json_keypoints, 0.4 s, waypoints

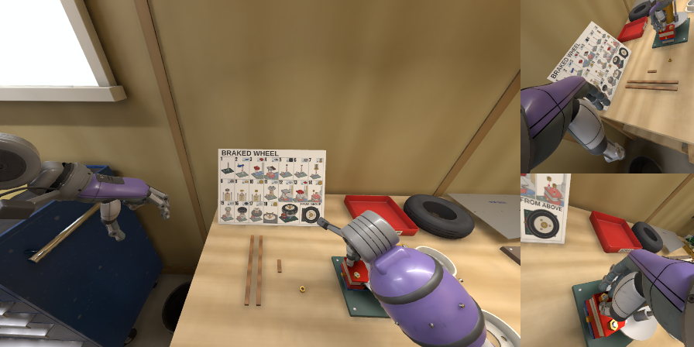R 443 -248 913, -2 2 -100, 69 -72 -3, 14, tips 12 32 123, 25 63 126, 5 59 123, -10 42 56. L 422 270 1067, 0 0 -100, -70 71 0, 75, tips 15 -2 125, 24 -92 126, 7 -92 126, -10 -40 66. Base. Head 1 33. Camera 159 2 1373, 84 2 -54, 2 -100 0
{"right": {"points": [445.4, -250.2, 1033.2, 430.8, -235.4, 913.8, 454.3, -260.1, 912.7], "thumb": [12.3, 31.7, 122.8], "index": [24.6, 62.9, 125.6], "middle": [5.2, 58.7, 122.5], "ring": [-10.0, 42.3, 56.0]}, "left": {"points": [421.7, 270.5, 1187.5, 388.6, 303.9, 1067.4, 455.1, 236.7, 1067.6], "thumb": [15.4, -2.1, 124.5], "index": [24.2, -91.7, 125.7], "middle": [6.5, -91.6, 125.6], "ring": [-9.8, -40.0, 65.7]}, "base": [0.0, 0.0, 0.000], "head": [0.020, 0.573]}

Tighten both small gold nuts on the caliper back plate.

{"right": {"points": [445.1, -249.6, 1033.2, 427.9, -234.1, 913.8, 456.3, -260.5, 912.6], "thumb": [14.7, 29.8, 124.2], "index": [23.6, 63.8, 125.6], "middle": [6.2, 62.5, 124.7], "ring": [-9.9, 40.0, 64.7]}, "left": {"points": [421.7, 270.4, 1187.5, 388.7, 303.8, 1067.4, 455.0, 236.8, 1067.6], "index": [24.2, -91.8, 125.7], "middle": [6.5, -91.8, 125.6], "ring": [-9.8, -40.1, 65.1]}, "base": [-0.1, 0.0, 0.000], "head": [0.022, 0.570]}
